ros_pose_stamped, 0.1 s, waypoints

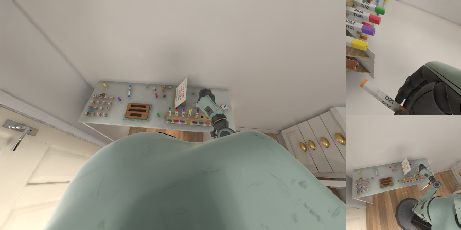R 312 -423 222, 56 -79 -25, 82 50 28, 9, tips 19 41 149, 31 70 149, 8 69 150, -13 51 67. Base. Head -33 62. Camera 84 -35 739, 39 -25 -88, -54 -84 0
pose: {position: {x: 0.3123, y: -0.4227, z: 0.2218}, orientation: {x: 0.460, y: 0.643, z: -0.198, w: 0.580}}
gripper: {position: 0.0089}
thumb: {thumb_x: 0.0191, thumb_y: 0.0415, thumb_z: 0.1485}
index: {index_x: 0.0309, index_y: 0.0696, index_z: 0.1495}
middle: {middle_x: 0.0080, middle_y: 0.0693, middle_z: 0.1498}
ring: {ring_x: -0.0134, ring_y: 0.0513, ring_z: 0.0674}
base: {forward: 0.0000, left: 0.0000, turn_left: 0.000}
head: {pan: -0.576, tilt: 1.084}

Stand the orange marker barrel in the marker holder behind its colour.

pose: {position: {x: 0.2540, y: -0.4207, z: 0.1718}, orientation: {x: 0.296, y: 0.671, z: -0.221, w: 0.643}}
gripper: {position: 0.0000}
thumb: {thumb_x: 0.0210, thumb_y: 0.0620, thumb_z: 0.1416}
index: {index_x: 0.0289, index_y: 0.0592, index_z: 0.1462}
middle: {middle_x: 0.0074, middle_y: 0.0589, middle_z: 0.1445}
ring: {ring_x: -0.0133, ring_y: 0.0512, ring_z: 0.0673}
head: {pan: -0.570, tilt: 1.083}
